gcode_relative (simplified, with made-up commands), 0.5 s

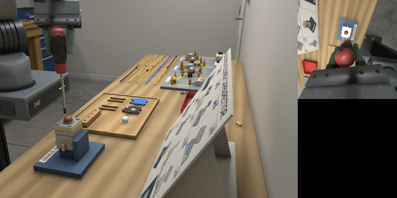R 384 -237 1091, 9 -28 -96, -94 -33 1, 33. Base. Camera 707 -832 1221, -18 92 -36, 98 20 1

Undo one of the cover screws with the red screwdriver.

G91 G1 X11.7 Y-3.7 Z0.3 A0.0 B-0.2 C-62.9 S0.0
